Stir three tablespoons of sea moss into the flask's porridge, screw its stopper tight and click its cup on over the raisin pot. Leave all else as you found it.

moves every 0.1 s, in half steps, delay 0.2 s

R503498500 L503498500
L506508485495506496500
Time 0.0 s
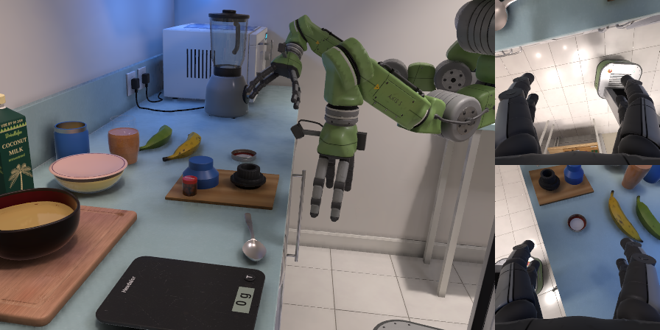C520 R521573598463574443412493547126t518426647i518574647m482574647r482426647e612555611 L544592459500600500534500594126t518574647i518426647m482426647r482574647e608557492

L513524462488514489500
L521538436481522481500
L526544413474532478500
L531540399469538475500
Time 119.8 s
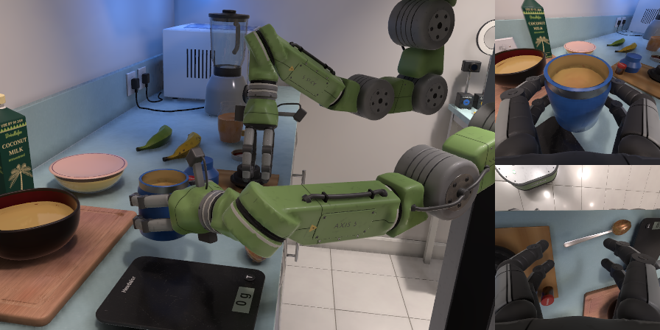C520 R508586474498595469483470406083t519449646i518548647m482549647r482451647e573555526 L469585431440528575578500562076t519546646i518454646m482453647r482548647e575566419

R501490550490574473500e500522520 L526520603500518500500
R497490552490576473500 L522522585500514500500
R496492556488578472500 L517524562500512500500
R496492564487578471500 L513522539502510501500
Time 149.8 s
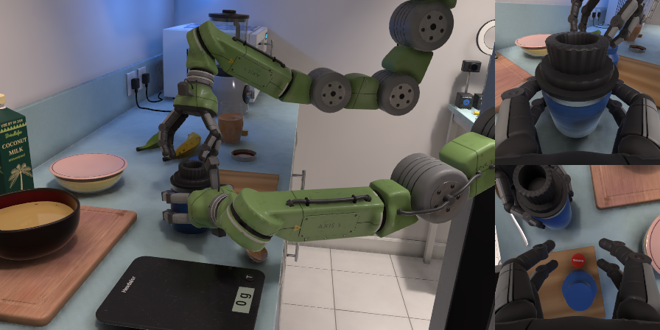C520 R470584491488589457404500528066t518459646i518540647m482540646r482459646e550553532 L476598462455528585588501547073t519544646i518455647m482452647r482546646e578574431

R502498497
hold
R503498500
hold
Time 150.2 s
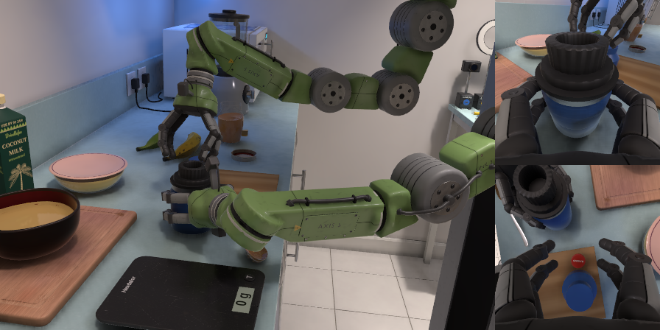C520 R470584490488589457404500528066t518459646i518540647m482540646r482459646e550553532 L476598462455528585588501547073t519544646i518455647m482452647r482546646e578574431

R502502501t500503500i500497500m500497500r500503500
R502516501t500505500i500495500m500495500r500505500
R503532502499500502500t500505500i500495500r500505500
R503544502t500505500i500495500m500495500r500505500
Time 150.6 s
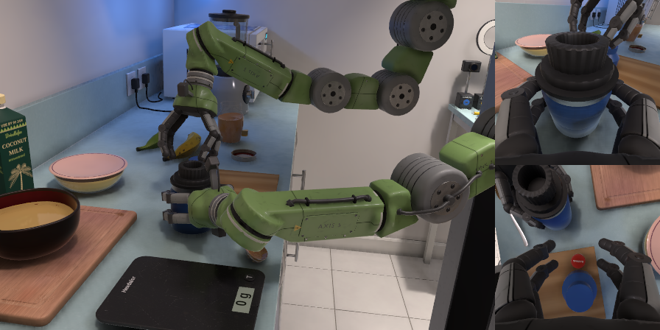C520 R470585491488589457404500527061t518461646i518538647m482538646r482461646e550554532 L476598462455528585588501547073t519544646i518455647m482452647r482546646e578574431

R503548502t500505500i500495500m500495500r500505500
R502540501t500501500i500498500m500498500r500501500
R502526501t500506499i500490498m500491499r500509499e497520500 Le496496499
R503514500t500501500i500499500m500499500r500502500
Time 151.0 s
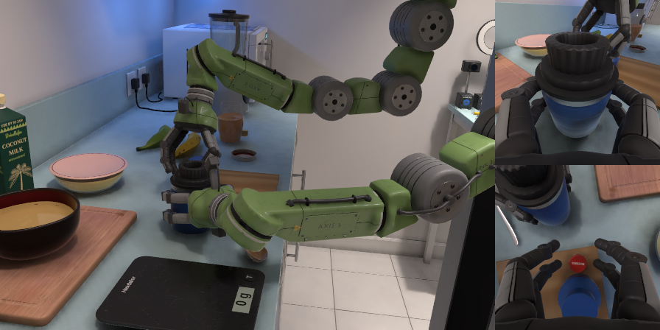C520 R470595491487589456404500527051t518467646i518533647m482533646r482466646e552559532 L476598462455528585588501547073t519544646i518455647m482452647r482546646e578574431

R503508500t500504500i500495499m500495499r500505499
R503504500t500499501i500503501m500503501r500498501
hold
hold
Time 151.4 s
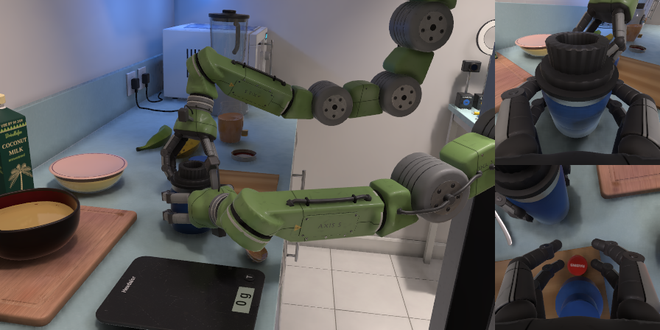C520 R470598491487589456404500527043t518470646i518529646m482529646r482470646e552561532 L476598462455528585588501547073t519544646i518455647m482452647r482546646e578573431

Rt500499500m500501500
Rt500503500i500497500m500497500r500503500
Rt500509500i500491500m500491500r500509500
Rt500504500i500498500m500497500r500503500
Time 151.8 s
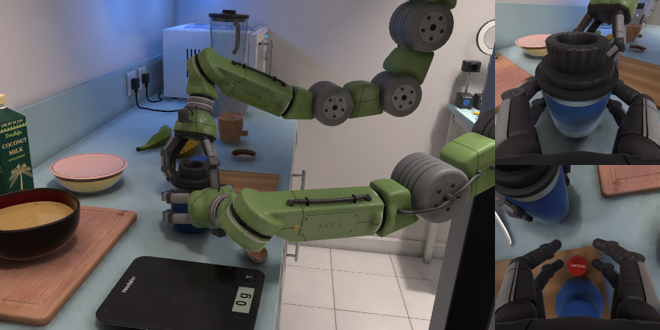C520 R470598491487589456404500527046t518469647i518531647m482531647r482469647e552561532 L476598462455528585588501547073t519544646i518455647m482452647r482546646e578573431

Rt500506499i500491498m500491498r500509498
Rt500503500i500497500m500497500r500503500
Rt500505500i500495500m500495500r500505500
Rt500501500i500499500m500498500r500502500
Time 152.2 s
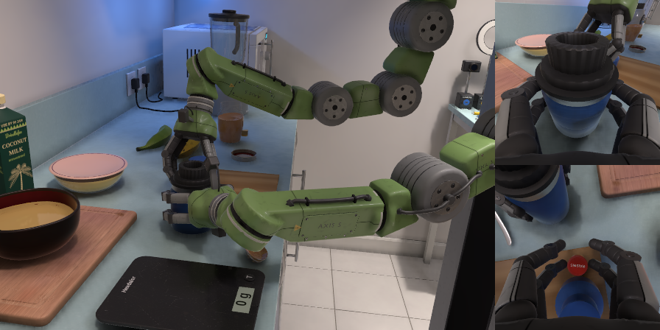C520 R470598491487589456404500527030t518477646i518523646m482524646r482476646e552561532 L476598462455528585588501547073t519544646i518455647m482452647r482546646e578573431

Rt500506498i500490497m500489497r500511497
Rt500511495i500483493m500481493r500519493
Rt500513495i500481492m500478491r500522491
Rt500507497i500489495m500480492r500520492
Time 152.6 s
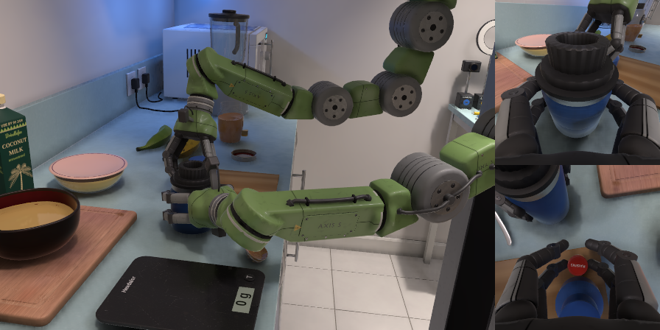C520 R470598491487589456404500527013t518484644i518513643m482522646r482478646e552561532 L476598462455528585588501547073t519544646i518455647m482452647r482546646e578573431

Rt501500500i500499500m500483494r500517494
Rt500490505i500515507m500498501r500503501
Ri500515507m500497501
hold
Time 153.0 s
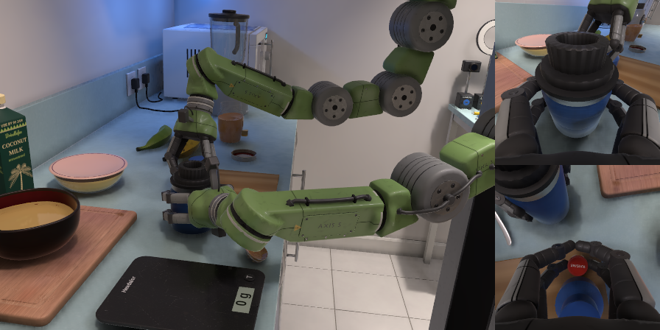C520 R470598491487589456404500527000t519489642i518505640m482522646r482478646e552561532 L476598462455528585588501547073t519544646i518455647m482452647r482546646e578573431

Rm500495500r500505500
Rm500494499r500506499
R503496500 Lt499472495i501547485m501548486r501453488
R504472495500498500500m500493498r500507498
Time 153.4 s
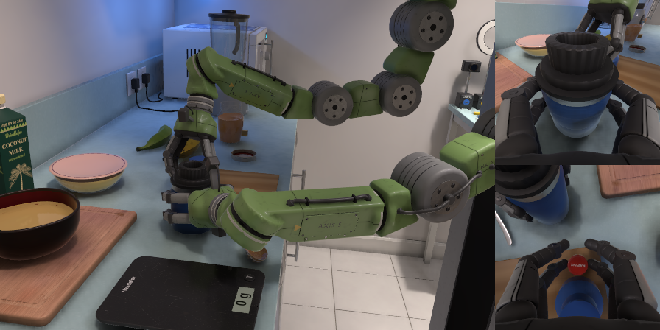C520 R470597491487589456404499528022t518481647i518519646m482523648r482477648e552561532 L476598462455528585588501547073t519544646i518455647m482452647r482546646e578573431

R504442491500494500500m500492498r500508498
R507414480500488500500
R510402470500484500500m500491497r500509497
R509398460500482500500
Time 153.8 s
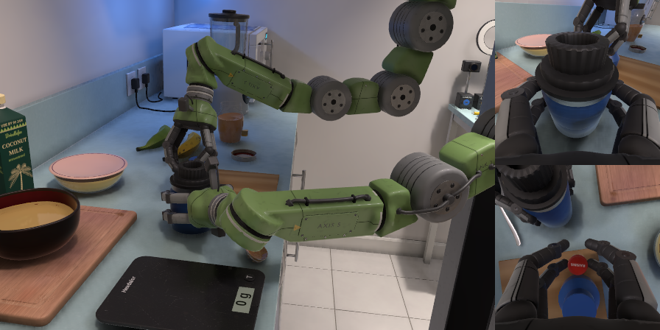C520 R470589490489589456403500524022t518481647i518519647m482523648r482477648e551558532 L476598462455528585588501547073t518544646i518455647m482452647r482546646e578573431

R511402451500478500500m500490497r500510497
R515410439500476500500m500490497r500510497
R516422427500474500500m500489496r500511496e471434462
R518442417500476500500e474452454
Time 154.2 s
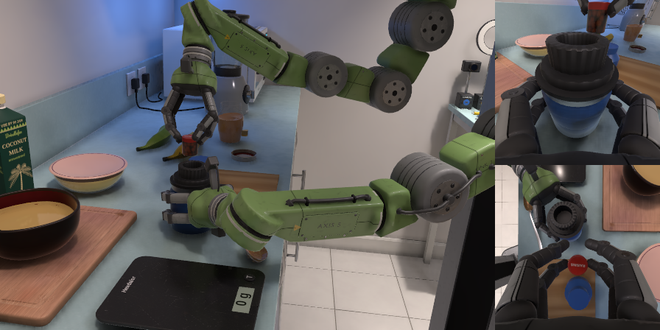C520 R472568480495589455400499509022t518481647i518519647m482522647r482478648e545543527 L476598462455528585588501547073t518544646i518455647m482452647r482546646e578573431

R520468411500482500500m500488496r500512496
R516504430498490499500
R512530457r500513496
R507536480499500502500m500487496
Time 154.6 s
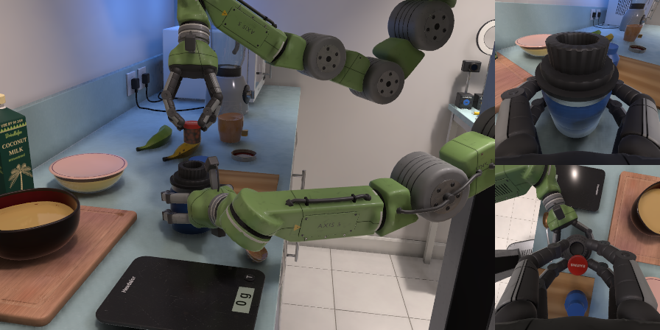C520 R476558461503589455400500493022t518481647i518519647m482522647r482478647e541532518 L476598462455528585588501547073t518544646i518455647m482452647r482546646e578573431

R505526494r500514496
R504512501m500486495r500514495
Rr500515495
Rm500485495
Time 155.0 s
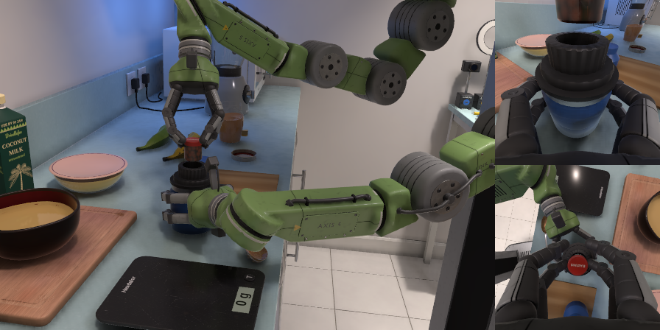C520 R477565457503589455400500493022t518481647i518519647m482522647r482478647e542536515 L476598462455528585588501547073t518544646i518455647m482452647r482546646e578573431

hold
Rm500484495r500516495
hold
Rr500517494
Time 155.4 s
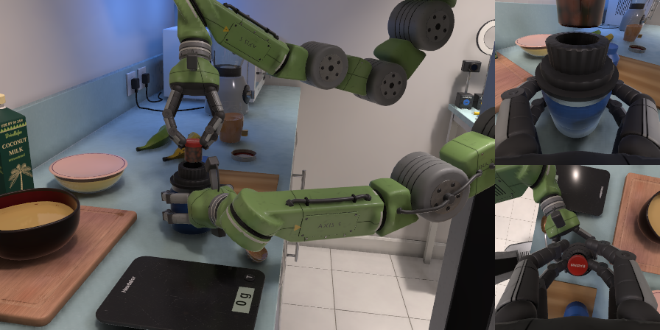C520 R477565457503589455400500493022t518481647i518519647m482522647r482478647e542536515 L476598462455528585588501547073t518544646i518455647m482452647r482546646e578573431

Rm500483495
Rr500518494
R503498502m500482494
hold
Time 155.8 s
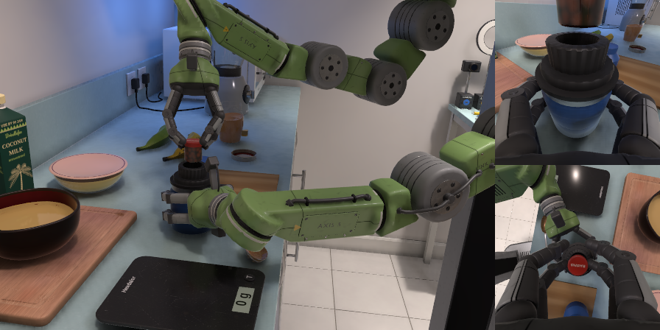C520 R477565457503589455400500493022t518481647i518519647m482522647r482478647e542536515 L476598462455528585588501547073t518544646i518455647m482452647r482546646e578573431

Rm500481494r500519494
hold
Rr500520493
R502502501m500480493
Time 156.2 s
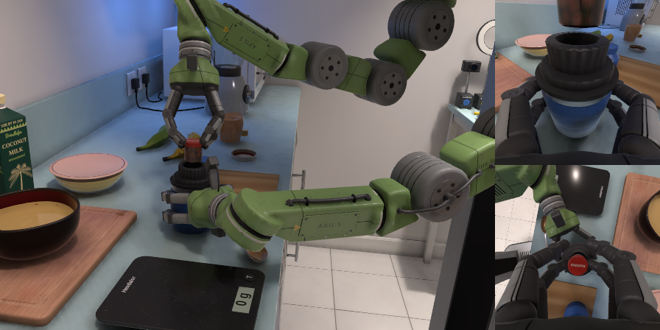C520 R477565457503589455400500493022t518481647i518519647m482522647r482478647e542536515 L476598462455528585588501547073t518544646i518455647m482452647r482546646e578573431

R502508501
R502514501m500479493r500521493
R502518501m500479492r500521492
R502518501
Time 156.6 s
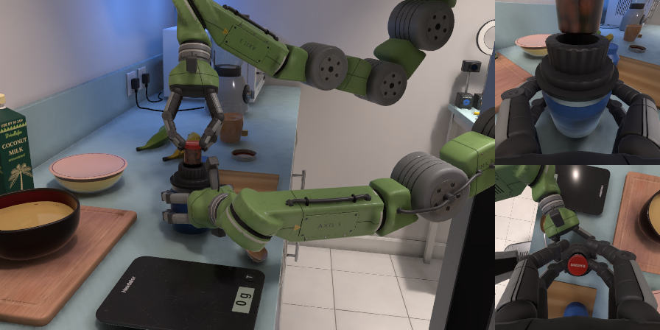C520 R477567457503589455400500493022t518481647i518519647m482522647r482478647e542538515 L476598462455528585588501547073t518544646i518455647m482452647r482546646e578573431

R503518502m500478492r500522492
R504518501
R504514501
R504508501m500477491r500523491
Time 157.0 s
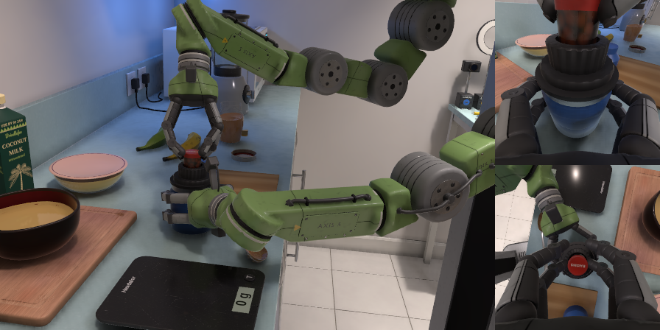C520 R477571457503589455400500493022t518481647i518519647m482522647r482478647e542540515 L476598462455528585588501547073t518544646i518455647m482452647r482546646e578573431

R502504501
hold
R503502502m500476491r500524491
hold
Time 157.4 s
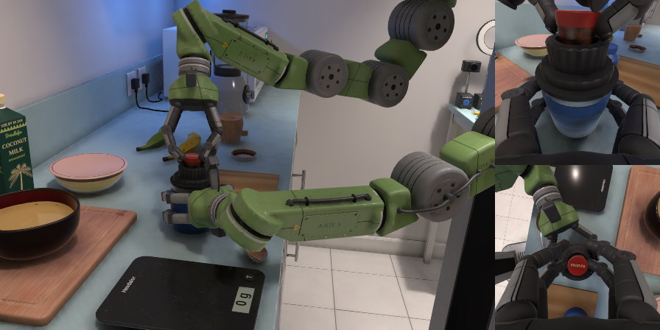C520 R477573457503589455400500493022t518481647i518519647m482521647r482478647e542541515 L476598462455528585588501547073t518544646i518455647m482452647r482546646e578573431

Rr500525490
Rm500475490
Rt500494500i500506500m500481492r500520492
R503498502t500488500i500512500m500487493r500513493
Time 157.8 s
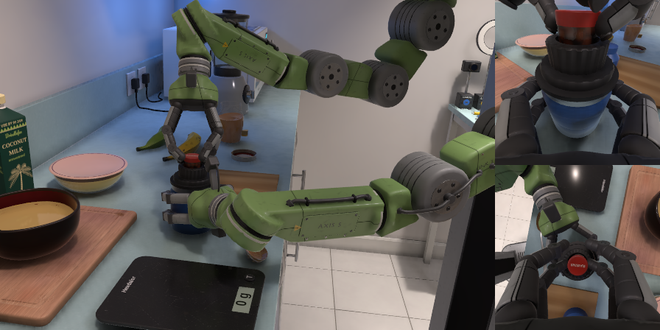C520 R477573457503589455400499493022t518481647i518519647m482522647r482478647e542541515 L476598462455528585588501547073t518544646i518455647m482452647r482546646e578573431

R503496502t500484500i500516500m500495495r500506495
Rt500483500i500518500m500503497r500497497
Rt500483500i500518500m500512499r500488499
Rt500484500i500517500m500521501r500479501
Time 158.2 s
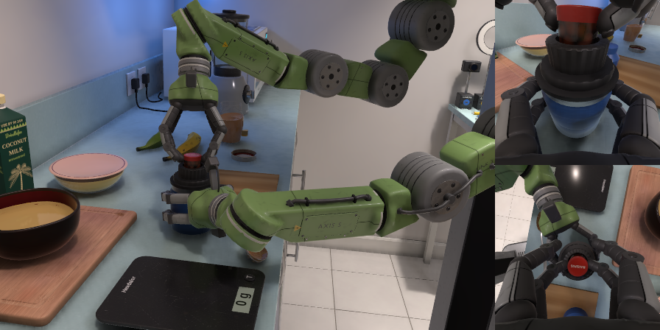C520 R477572457503589455400500493055t518464647i518535647m482523644r482477644e542541515 L476598462455528585588501547073t518544646i518455647m482452647r482546646e578573431

Rm500524502r500476502
Rm500518502r500482502
Rm500510501r500489501
hold
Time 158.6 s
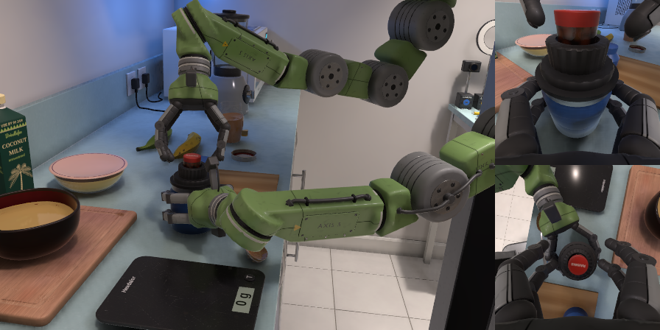C520 R477572457503589455400500493086t518449647i518551647m482545646r482455646e542541515 L476598462455528585588501547073t518544646i518455647m482452647r482546646e578573431

Rm500502500
R504492515500504500500
R502478538500508500500
R502478568500514500500
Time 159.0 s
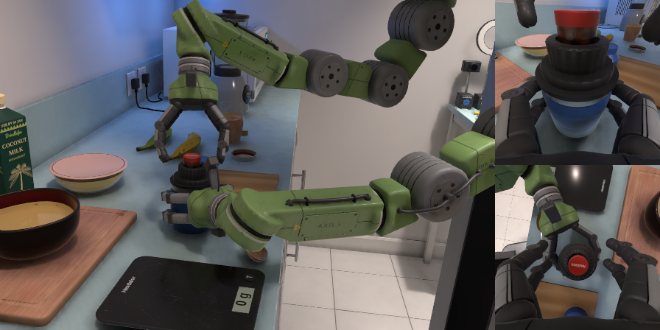C520 R477572458502589455400500494088t518448647i518552647m482551647r482448647e543541516 L476598462455528585588501547073t518544646i518455647m482452647r482546646e578573431

R502488596500518500500
R502502610500518500500
R501514614501518498500
R499522613501520498500e509506529 Le496506499
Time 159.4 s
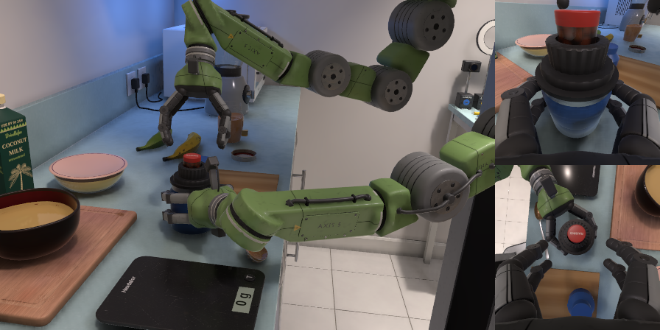C520 R476569477496589454400499506088t518448647i518552647m482552646r482448647e547543526 L476598462455528585588501547073t518544646i518455647m482452647r482546646e578573431

R500528609500520500500
R502532596500516500500
R503528574500512500500
R502524551500510500500
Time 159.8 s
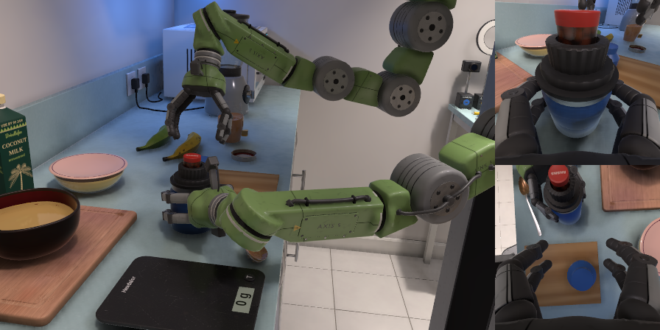C520 R475575498491589455402500519088t518448647i518552647m482552646r482448647e552547534 L476598462455528585588501547073t518544646i518455647m482452647r482546646e578574431

R502520531500508500500
R503514517
hold
hold
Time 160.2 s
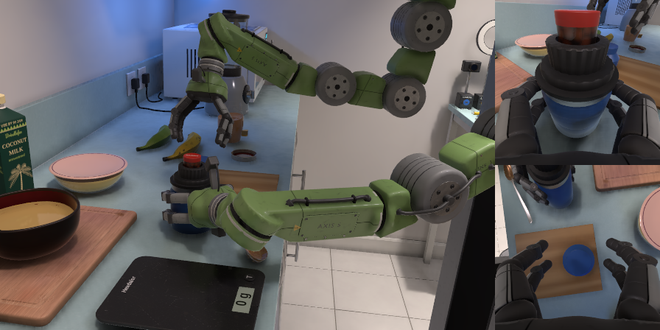C520 R475580508488589455403500526088t518448647i518552647m482552646r482448647e555551540 L476598462455528585588501547073t518544646i518455647m482452647r482546646e578574431

Lr501452489
hold
hold
hold
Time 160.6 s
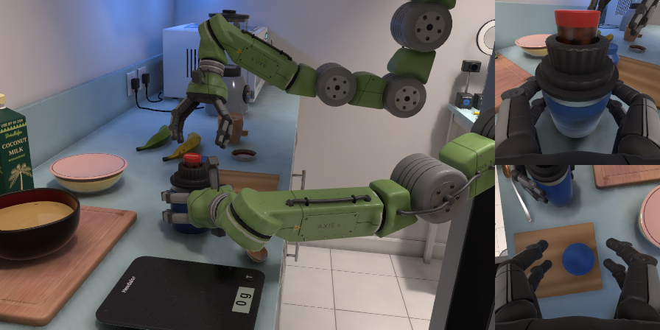C520 R475580509488589456403500526088t518448647i518552647m482552646r482448647e555551540 L476598462455528585588501547073t518544646i518455647m482452647r482546646e578574431

hold
R502498497
hold
hold
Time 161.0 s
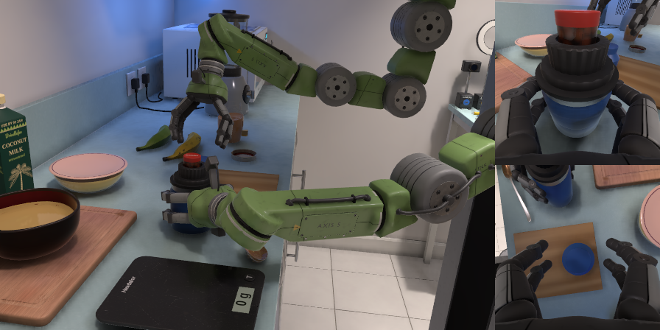C520 R475580508488589456403500526088t518448647i518552647m482552646r482448647e555551540 L476598463455528585588501547073t518544646i518455647m482452647r482546647e578574431

hold
R503514500t500506500i500495500m500495500r500505500
R502532501501502498500
R502544501m500495500r500505500
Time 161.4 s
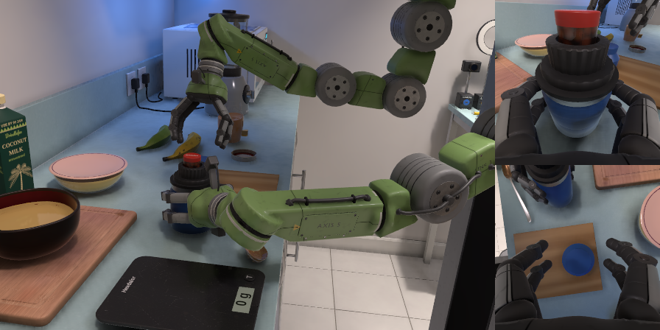C520 R475580508488589456403500526088t518448647i518551647m482552646r482448647e555551540 L476598463455528585588501547073t518544646i518455647m482452647r482546647e578574431

R502548501502500501500i500495500m500495500r500505500
R503538500r500505500
R503524500t500501500m500497500r500503500
R503514500t500503500
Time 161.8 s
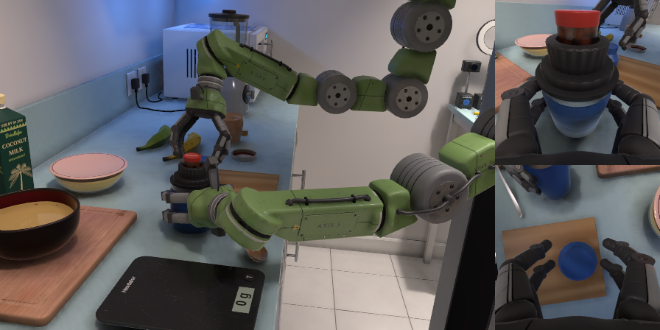C520 R475591508488589456403500526075t518454647i518545647m482545646r482455647e556557540 L476598463455528585588501547073t518544646i518455647m482452647r482546647e578574431

R503508500t500499500i500499500r500501500
R503504500t500503500i500492500m500492500r500508500
Rt500502500i500499500m500499500r500501500
Rt500504500i500496500m500496500r500504500
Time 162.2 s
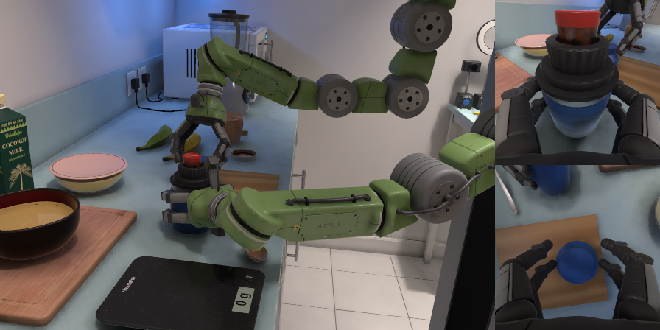C520 R475594509488589456403500526073t518455647i518543647m482543646r482457647e557558540 L476598463455528585588501547073t518544646i518455647m482452647r482546647e578574431

Rt500501500i500503500m500503500r500497500
Rt500502500i500497500m500497500r500503500
Rt500507500i500492500m500492500r500508500
Rt500512500i500489500m500489500r500511500
